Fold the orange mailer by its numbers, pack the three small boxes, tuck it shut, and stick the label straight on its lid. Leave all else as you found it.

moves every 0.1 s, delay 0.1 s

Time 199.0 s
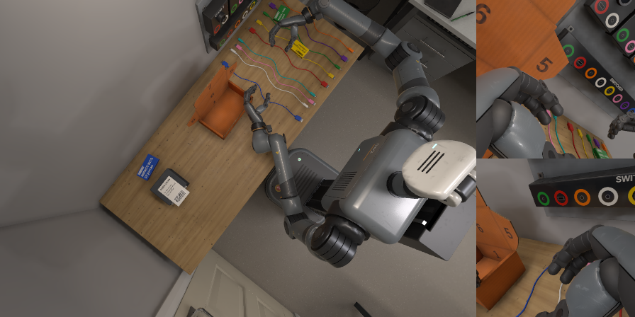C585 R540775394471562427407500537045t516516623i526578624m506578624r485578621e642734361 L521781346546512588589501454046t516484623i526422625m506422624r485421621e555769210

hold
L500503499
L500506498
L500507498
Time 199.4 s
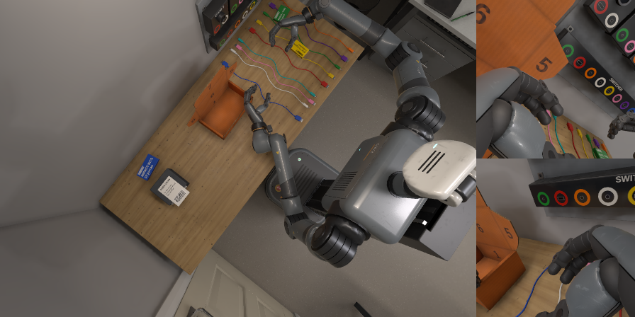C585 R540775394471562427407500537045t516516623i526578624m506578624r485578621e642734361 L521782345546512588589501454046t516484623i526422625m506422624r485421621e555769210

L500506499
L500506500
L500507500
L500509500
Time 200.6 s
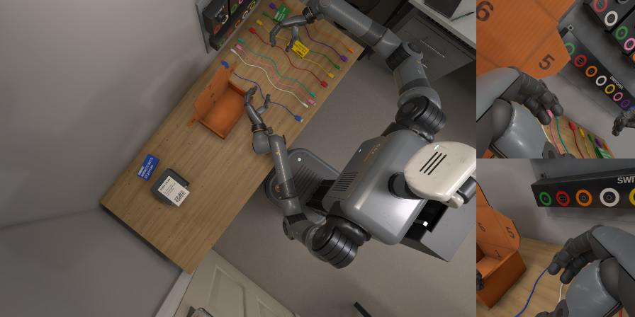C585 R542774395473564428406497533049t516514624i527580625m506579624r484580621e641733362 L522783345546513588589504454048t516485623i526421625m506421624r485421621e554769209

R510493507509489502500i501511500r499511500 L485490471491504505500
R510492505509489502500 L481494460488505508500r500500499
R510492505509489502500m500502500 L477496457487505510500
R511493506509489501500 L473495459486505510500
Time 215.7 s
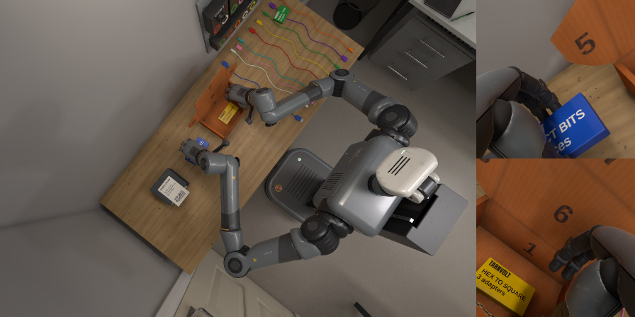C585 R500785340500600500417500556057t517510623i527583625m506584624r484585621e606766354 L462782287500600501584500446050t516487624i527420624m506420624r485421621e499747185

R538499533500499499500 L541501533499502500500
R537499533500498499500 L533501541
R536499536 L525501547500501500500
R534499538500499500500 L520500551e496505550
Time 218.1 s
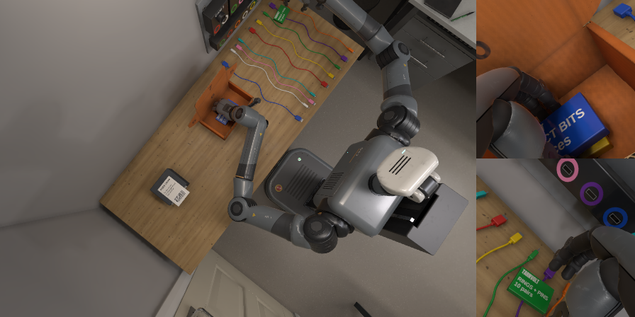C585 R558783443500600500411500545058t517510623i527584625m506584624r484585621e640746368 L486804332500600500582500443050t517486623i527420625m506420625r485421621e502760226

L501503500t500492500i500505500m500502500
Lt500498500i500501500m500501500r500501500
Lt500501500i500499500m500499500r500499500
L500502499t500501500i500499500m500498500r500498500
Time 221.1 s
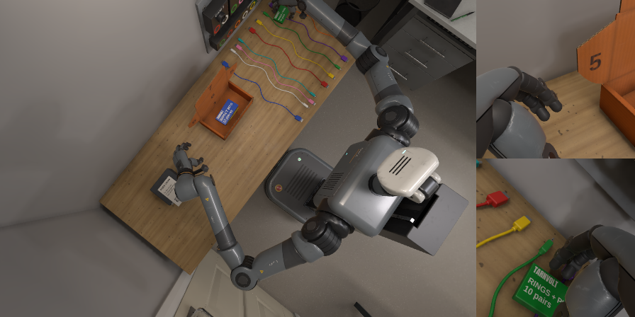C585 R549806448500600500412500547062t517507623i527586625m506586624r484586621e623752366 L447780280536587534573497431060t517491623i527415625m506415625r484415621e502746177

R500505500 L460500492510504491500
R500504500 L476497498511504490500
R500505500 L507495507511504490500
R500505500 L535493514510503491500
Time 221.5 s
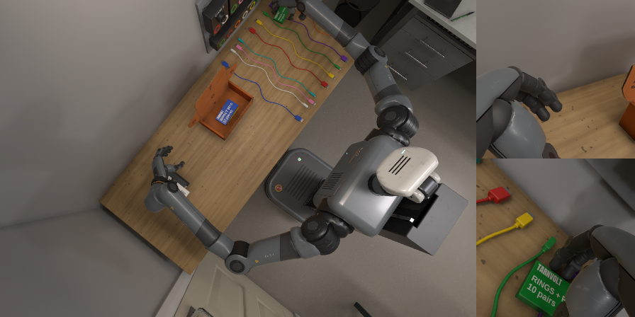C585 R549808448500600500412500547062t517507623i527586625m506586624r484586621e622752366 L433779278550574544568498427060t517491623i527415625m506415625r484415621e499749187

R501504499 L548492516509503492500
R502504499 L546491515508503493500
L528496510
L509500504501501498500
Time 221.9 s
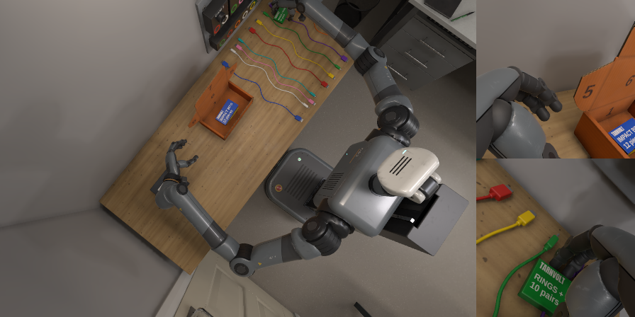C585 R549809448500600501412499547062t516508623i527586625m506586624r484586621e622753366 L452775285560562550564500423060t517491623i527415625m506415625r484415621e504754181

R500504500
L499500501
hold
Rt501500501
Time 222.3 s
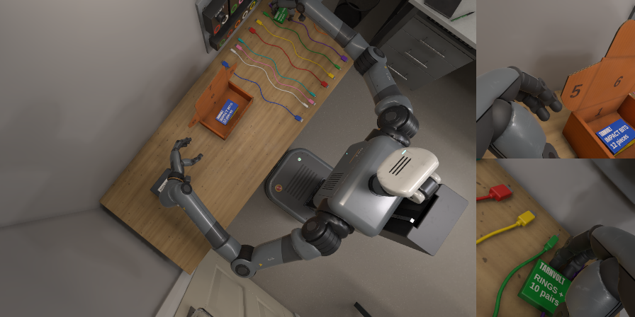C585 R549809448500600501412499547062t516507623i527586625m506586624r484586621e622753366 L453775285561562550564500423060t517491623i527415625m506415625r484415621e504754181

hold
L499500502
hold
hold
Rt501501500i500498500m500499500
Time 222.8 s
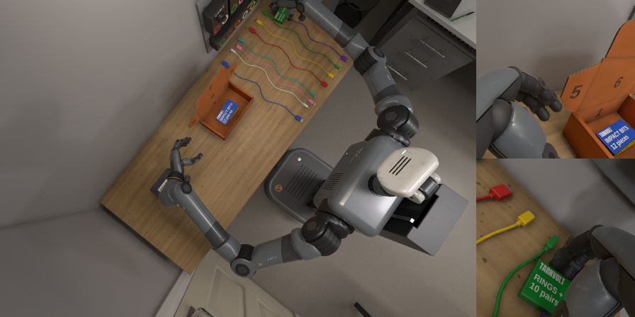C585 R549809448500600500412500547062t516507624i527586625m506586624r484586621e621752366 L453775286561562550564500423060t517491623i527415625m506415625r484415621e504754181

Rt501505500i500496500m500498500
R500503500t501510500i500494500m500497500r501494500
R500501501t501511499i500494500m500497500
R499501501t501511499i500494500m500496500r501493500
Rt500510499i499493500m500494500r501494500
Rt500509499i499493499m500493499
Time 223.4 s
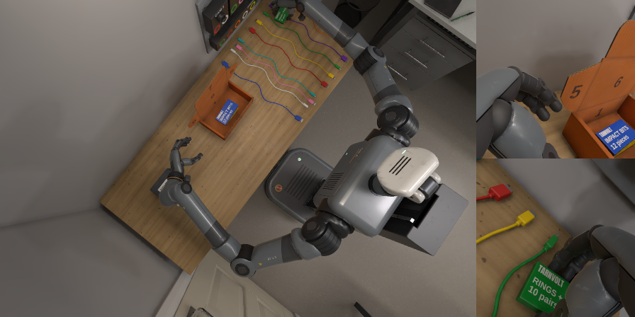C585 R548809449500600500412500547048t517516623i527579625m506581624r484580621e621752366 L453775286561562550564500423060t517491623i527415625m506415625r484415621e504754181

Rt500510499i499492499r500498499
R500497500t500511499m500496500
R500490500
R502480499r500499500
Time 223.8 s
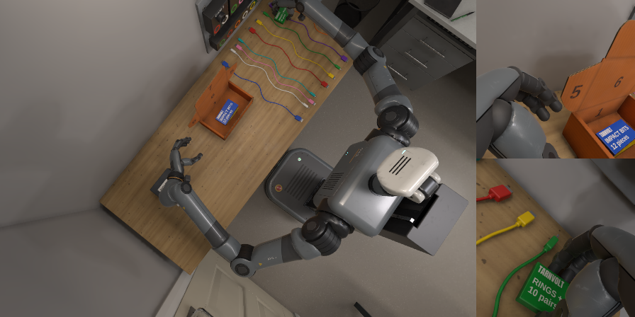C585 R548808448500600500412500547045t517516624i526578625m506578624r485579621e622752366 L453775286561562550564500423060t517491623i527415625m506415625r484415621e504754181

R506471497
R506473497
R503486498 L501500500
R501497500
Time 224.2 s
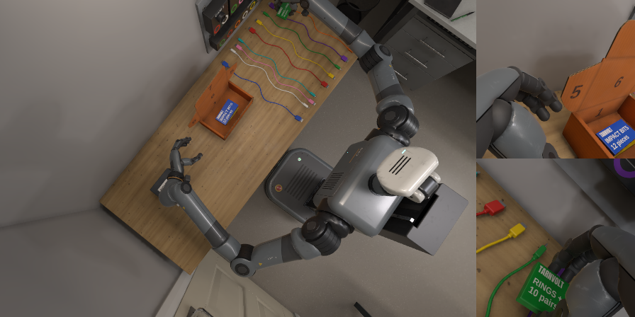C585 R550798448500600501412500547045t517516624i526578625m506578625r485579621e627750367 L453775286561562550564500423060t517491623i527415625m506415625r484415621e504754181

hold
hold
hold
Rt502511498m500496499
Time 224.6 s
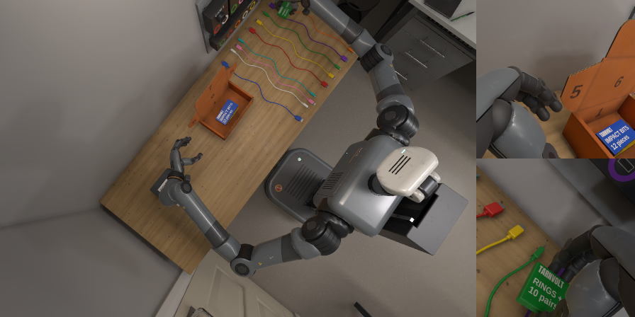C585 R550798448500600500412500547045t517516624i526578625m506578625r485579621e627750367 L453775286561562550564500423060t517491623i527415625m506415625r484415621e504754181

hold
hold
R498489480
R495480459e537503496
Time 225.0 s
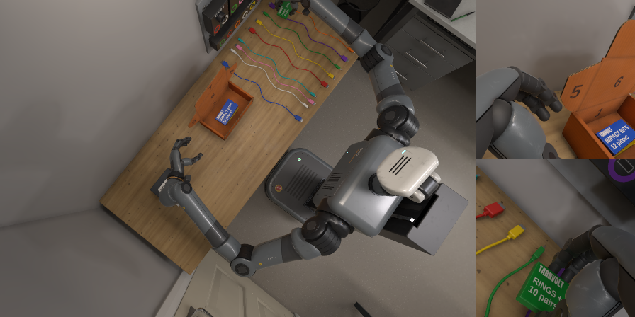C585 R550797447500600500412500547045t518516623i526578625m506578625r485579621e630751367 L453775286561562550564500423060t517491623i527415625m506415625r484415621e504754181

R492480450500501500500
R487484449
R481489451499501500500
R477493452499502500500
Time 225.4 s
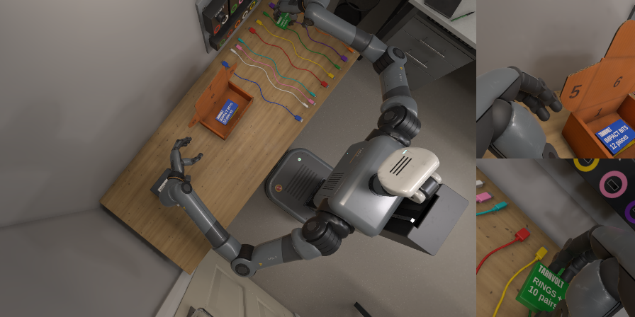C585 R546789426500600501412500548045t518516623i526578625m506578625r485579621e641752365 L453775286561562550564500423060t517491623i527415625m506415625r484415621e504754181

R476496452
R477495452500501500500
R477494452500502500500
R477495452499502500500
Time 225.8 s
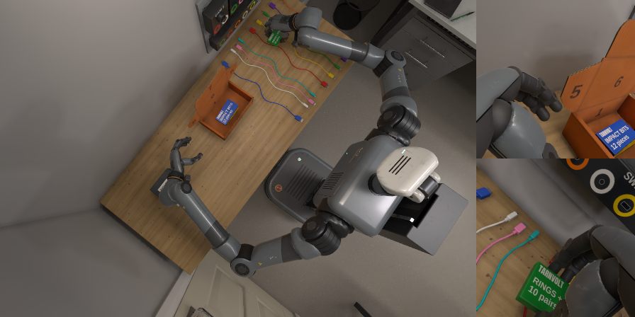C585 R536787408500600501414500550045t518516623i526578625m506578625r485579621e641755363 L453775286561562550564500423060t517491623i527415625m506415625r484415621e504754181

R476495453499502500500
R476495453
R477495453500501500500
R477495453500502501500
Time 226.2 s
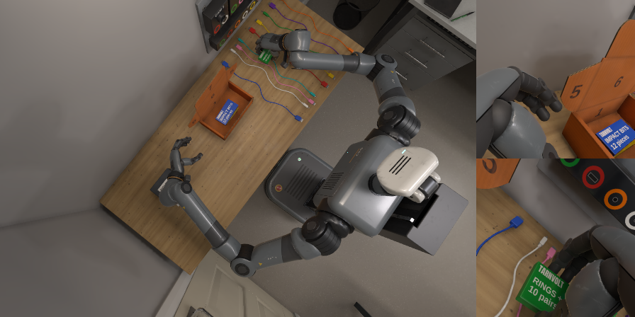C585 R525785384500600500415500553045t518516623i526578625m506578625r485579621e632761361 L453775286561562550564500423060t517491623i527415625m506415625r484415621e504754181

R475496453
R473496454499501500500
R471497455499501500500
R470499457e464503493
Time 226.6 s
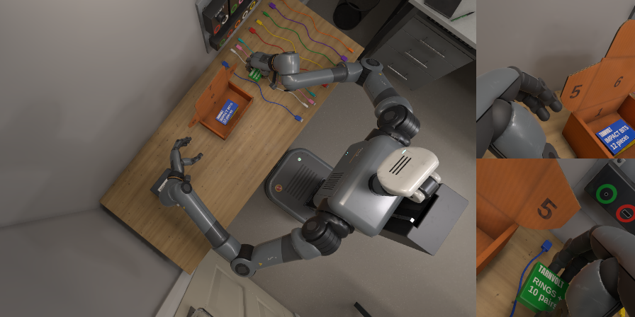C585 R514783364500600500417500555045t518516623i526578625m506578625r485579621e619765358 L453775286561562550564500423060t517491623i527415625m506415625r484415621e504754181

R469500458e463501491
R468500458500501500500e461501487
R468500458
R468501458
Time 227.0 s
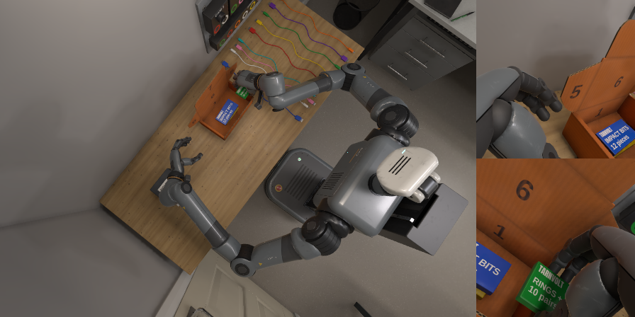C585 R500783345500600500417500556045t518516623i526578625m506578625r485579621e602765353 L453775286561562550564500423060t517491623i527415625m506415625r484415621e504754181

R469506461
R472512467499501500500
R479523481
R487531495500500501500
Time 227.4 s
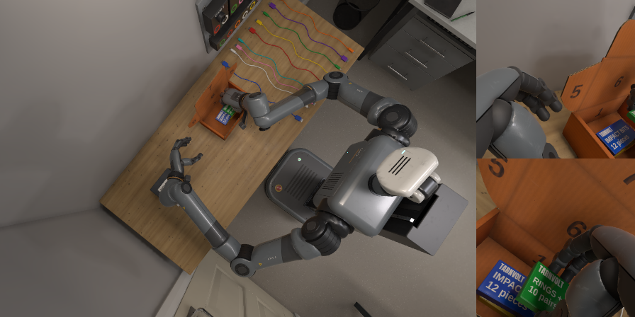C585 R487787329501600500418501557045t518516623i526578625m506578625r485579621e589765344 L453775286561562550564500423060t517491623i527415625m506415625r484415621e504754181

R494530501
R498522502t500511499e504503500
R500516501
R501512501
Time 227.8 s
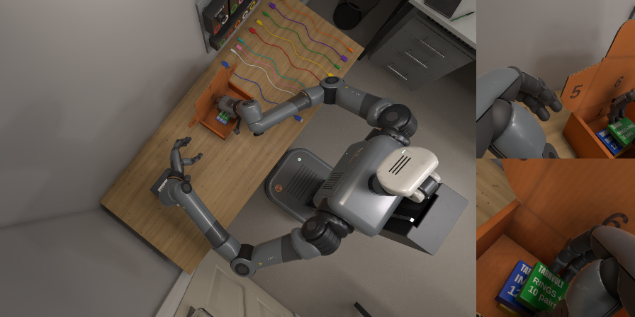C585 R485799329500600500418500557045t517516623i526578625m506578625r485579621e591767343 L453775286561562550564500423060t517491623i527415625m506415625r484415621e504754181

R501507500
hold
hold
hold
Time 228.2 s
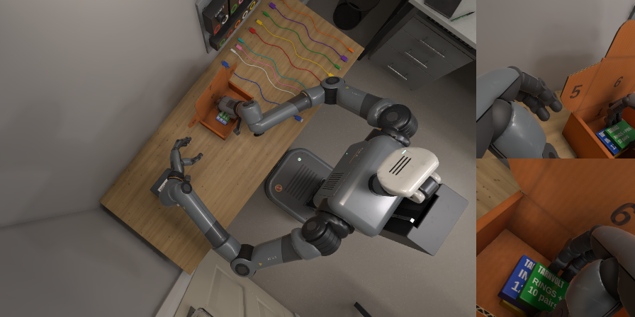C585 R485801329500600500418500557048t517514624i526579625m506579624r485579621e591768343 L453775286561562550564500423060t517491623i527415625m506415625r484415621e504754181

Rt500506500i500497500m500498500
Rt500501500i500501500m500500501r500499500
Rt500499500m500501500r500501500
Rt500499500i500502500m500502500r500502500
Rt500498500i500502500m500503500r500503500
Rt500497500i500503500m500504500r500504500
Rt500494500i500505500m500508501r500505500
Rm500509501r500503500
Rt500497500m500508501
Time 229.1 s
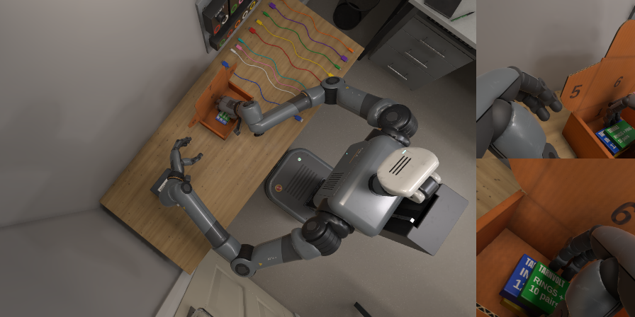C585 R485801329500600500418500557059t517509624i527584625m506585625r484584621e591768343 L453775286561562550564500423060t517491623i527415625m506415625r484415621e504754181

Rm500503500
Rm500498500
R500499500m500497500
hold
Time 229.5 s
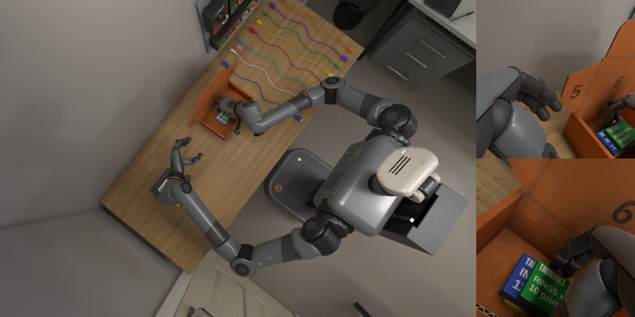C585 R485801329500600500418500557061t517508624i527585625m506587625r484584621e591768343 L453775286561562550564500423060t517491623i527415625m506415625r484415621e504754181

hold
hold
R501484500t500502500i500499500r500499500 Lt500495500i499505500m500505500r500505500
R503468500t500506500i500496500m500498500 Li499510500r501510500
R509461503499501501500t500501500i500499500m500499500 Lt500495500i500505500m500505500r500505500
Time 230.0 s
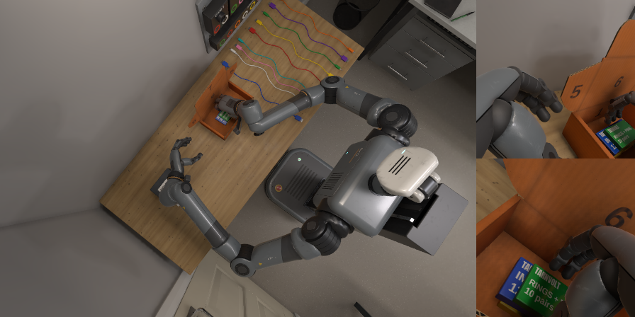C585 R485796329500600500418500557059t517509624i527584625m506585625r484584621e591767343 L453775286561562550564500423055t517489623i527418625m506418625r484418621e504754181

R517463509498501502500t500506500i500496500m500497500 Lt500496500i500505500m500505500r500505500
R528472521496501503500t500498500i500501500m500499500 Lt500496500m500505500
R536482532494502505500t500498500e539505520 Lt500496500
R539486537493502506500e546505519 Lt500498500i500502500
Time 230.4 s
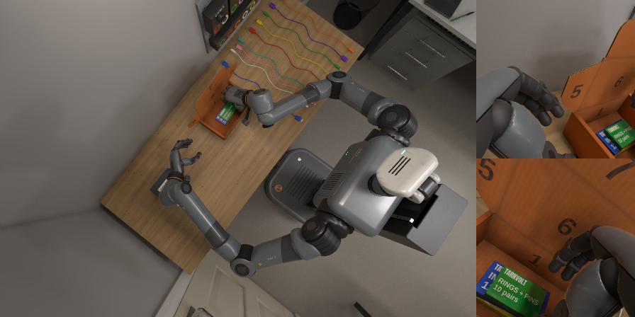C585 R496782337494600494419499559055t517511624i527582625m506583625r484584621e601767351 L453775286561561550564500423042t517483623i526425625m506424625r485424621e504754181

R539486537493502506500e547504514 Lt501493499i500505499m500502499
R538487537493502505500 Lt500499500i500501500m500501500
R537488537493503505500 Li500498500
R532489541492503506500 Lm500499500
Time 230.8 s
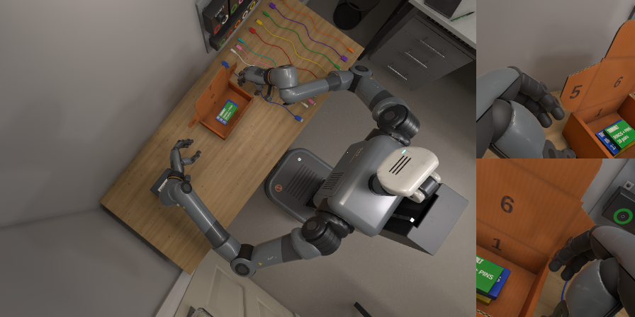C585 R510777351486598485421498561057t517510624i527583625m506583625r484584621e616768355 L453775286561562550564500423037t517480623i526427625m506426625r485424621e504754181

R524490545492502507500
R508493549492502507500
R492496551492503506500 L499498500500498501500
R480498550493503506500 L496485502497493503500e498486490
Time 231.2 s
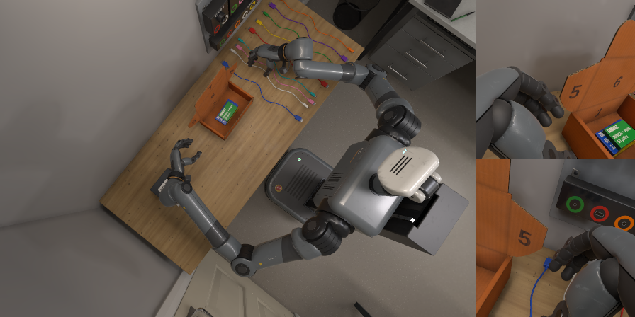C585 R517773371475593473423498564057t517510624i527583625m506583625r484584621e630768356 L453775286560562550564500423040t517481623i526425625m506425624r485424621e504754181

R474497543493503507500 L494472506494488506500
R472488521491503508500 L494470519492486508500
R472478496490504509500 L495477532492485507500
R474474475491504509500 L493481541492485507500
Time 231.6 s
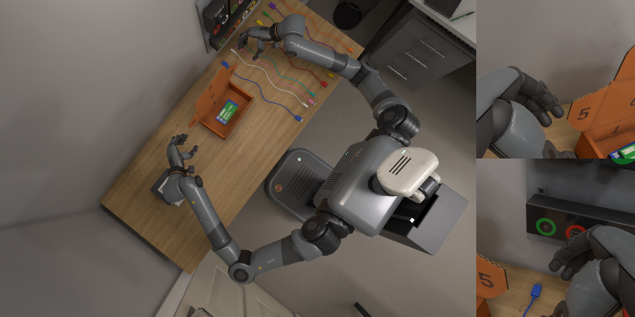C585 R504767383462584461427499568057t517510624i527583625m506583625r484584621e618766357 L450764294543573554579499438040t517481623i526425625m506425624r485424621e501745180

R480477465493503507500 L493486541493486507500
R487492473 L498497529496491505500
R492508486499501501500 L504511515
R494516492 L506518509
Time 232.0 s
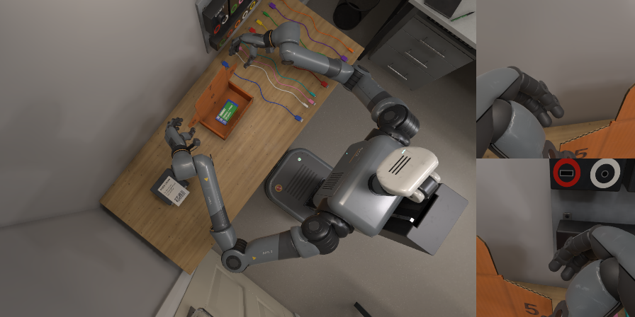C585 R497763372456579457429499570057t517510624i527583625m506583625r484584621e614768354 L448763306531579553586501449040t517481623i526425625m506425624r485424621e497744189

R494518493 L505519507
R493518494 L505519507
R494517494 L505517507
R497511496 L503510505
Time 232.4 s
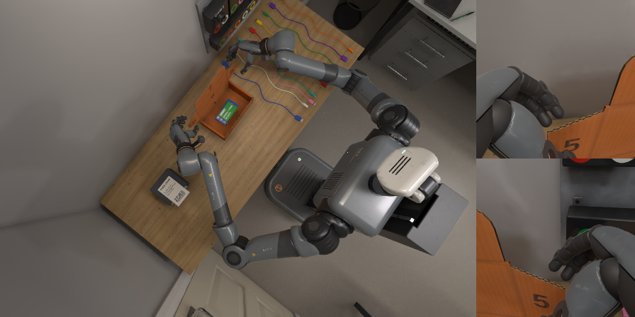C585 R494771369456579457429499570057t517510624i527583625m506583625r484584621e614771352 L450771310531579553586501449040t517481623i526425625m506425624r485424621e498748191

hold
hold
L500500499
hold
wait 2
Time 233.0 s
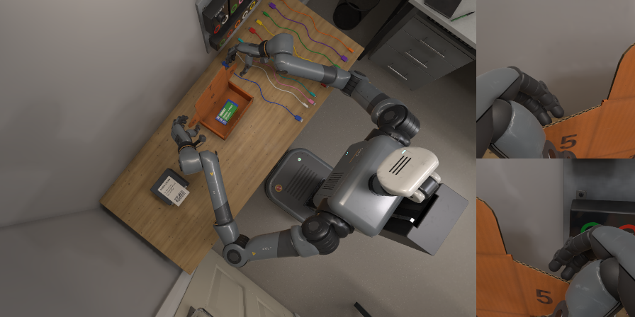C585 R494772369456579457429499570057t517510624i527583625m506583625r484584621e614772351 L451772310531579553586501449040t517481623i526425625m506425624r485424621e498749191

L500499499
hold
L500500499
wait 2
R500500500t500505500i500495500m500495500r500495500 Lt500495500i500505500m500505500r500505500
hold
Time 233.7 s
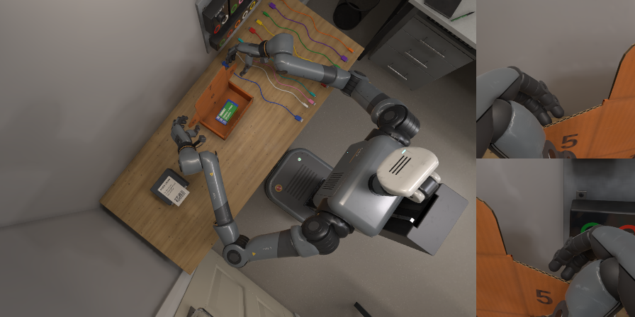C585 R494772369456579457429499570056t517510624i527583625m506583625r484583621e614772351 L450772310531579553586501449040t517481623i526425625m506425624r485425621e498749191

Ri500495500m500495500r500495500 Li500505500m500505500r500505500
Rt500504500i500495500m500494500r500495500 Lt500496500i500505500m500505500r500505500
Rt500504500i500495500m500494500r500495500 Li500505500m500505500r500505500
Rt500504500i500495500m500494500r500495500 Lt500496500i500505500m500505500r500505500
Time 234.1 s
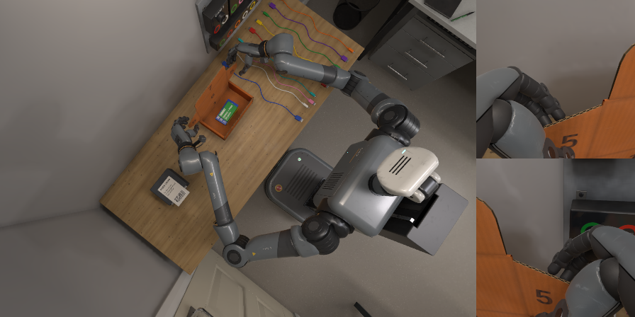C585 R494772369456579457429499571043t517516624i526576625m506575625r485576621e614772351 L450772310531579553586501449027t517476623i525432625m506432624r486432621e498749191

Rt500504500i500495500m500494500r500495500 Lt500496500i500505500m500505500r500505500
Rt500504500i500495500m500494500r500495500 Lt500496500i500505500m500505500r500505500
Rt500505500i500495500m500494500r500495500 Lt500496500i500505500m500505500r500505500
Rt500505500i500495500m500494500r500495500 Lt500496500i500505500m500505500r500505500
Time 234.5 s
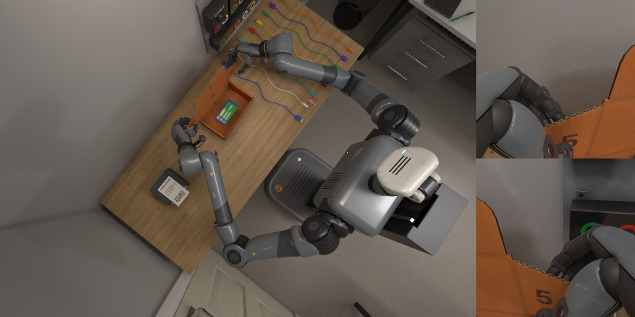C585 R494772369456579457429499571032t517521624i526570625m506568625r485570621e614772351 L450772310531579553586501449016t517471624i525438625m506438625r486438621e498749191

Rt500505500i500495500m500494500r500495500 Lt500496500i500505500m500505500r500506500
Rt500505500i500495500m500494500r500495500 Lt500496500i500505500m500505500r501506500
Rt500505500i499495500m500494500r500495500 Lt500496500i499505500m500505500r501506500
Rt500505500i499495500m500494500r500495500 Lt500495500i499505500m500505500
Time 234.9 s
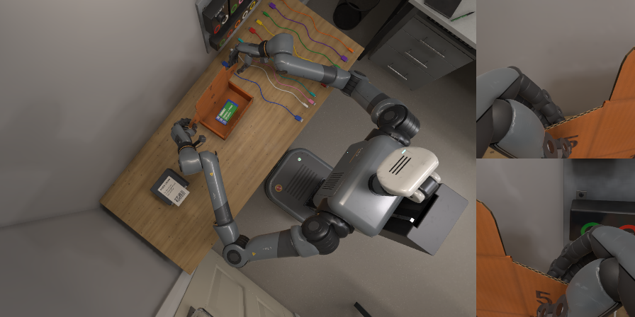C585 R494772369456579457429499570021t517526624i525564625m506561625r486565621e614772351 L450772310531579553586501449007t517467624i524443625m506443625r487444621e498749191

Rt500506500i499494500m500494500r500495500 Lt500495500m500500499
Rt500506500i499494500r500495500 Lt500499500m500501500r500502500
Rt500506500i499494500m500500499r500495500 Lt501494498i500504498m500503499r500505500
Rt500506500i499494500r500495500 Lt501489496i499507497m500506498
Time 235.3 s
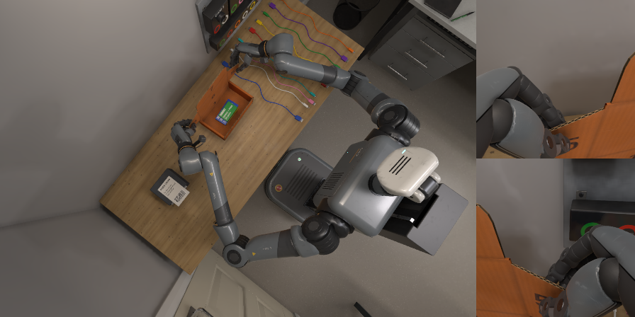C585 R494772369456579457429499571007t517533624i524557625m506555626r486558621e614772351 L450772310531579553586501449001t517464624i524447625m506445625r487448621e498749191

Rt500506499r500495500 Lt502485494i499509496m500506497
Rt500506500i500498499 Lr500504498
Rt500505499i500495498m500499500r501494500 Lt502485495i499509497
Rt501510497i499491497m500497499
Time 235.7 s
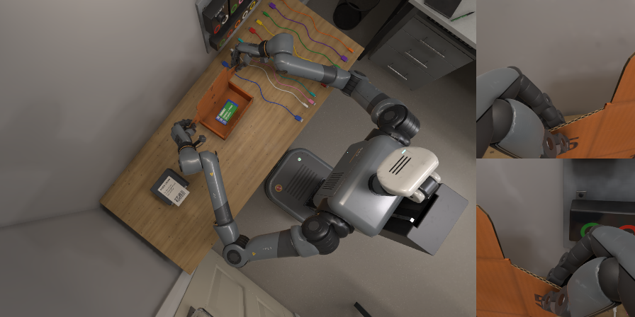C585 R494772369456579457429499571001t517538624i524554626m506556624r487553621e614772351 L451772310531579553586501449000t517463623i524448624m506447625r487451622e498749191

Rt502514494i499487495m500495498
Rt502515494i499487495
Rt502516494i499486495m500496499
R501500499500501501500 L503500498500495501500
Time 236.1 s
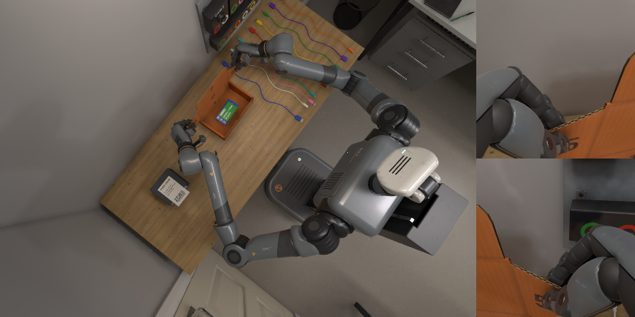C585 R494772369456579457429499571000t517539624i524553625m506554624r487549622e614772351 L450772310531579553586501449000t517463623i524449625m506447624r487452621e498749191

R503500497500503501500i499487495 L508500496501488501500
R505500495500507501500t502517494 L512501494501484501500
R507500492501513502500 L513501495501482501500
R508501489501517502500r500496498 L514501496502482501500
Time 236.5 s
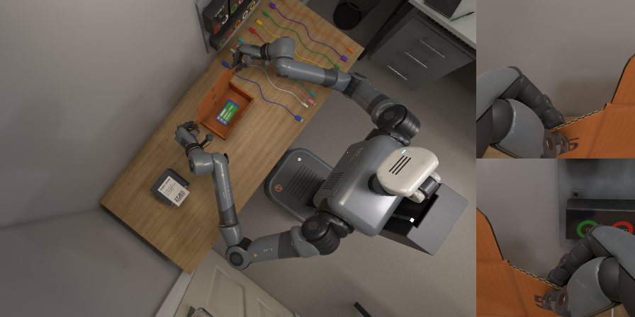C585 R496772368450578463438497578000t517538624i524552625m506554624r487549622e616775348 L454772308517578560595503469000t517463623i524449625m506447624r487451622e502754188

R508501487500518502500 L515501498502482501500
R506501486500518503500 L515501499502482501500
R504501486500517503500e499512484 L516502501502483501500
R503501485499515503500 L516502503502484501500
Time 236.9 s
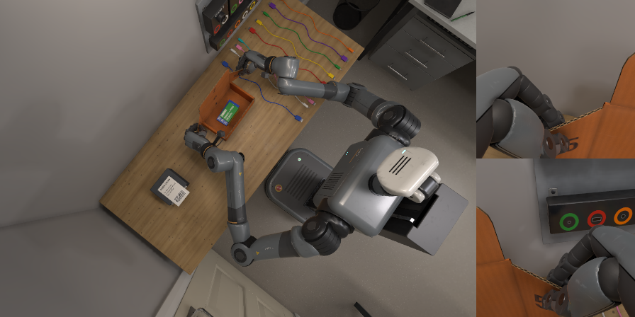C585 R499772364441577477458494591000t517539624i524553626m506553624r487548621e617780342 L458772306501577564600505492000t517462623i524448625m506447624r487452621e505761189

R502501485499514503500r500498499 L515502504502485501500
R500501485500514502500 L515502505502487500500
R499502485500514502500 L514503507502487500500i499511495r500501500e504511518
R498502485500512502500i499486495r500501500 L513503508502488501500e503509519
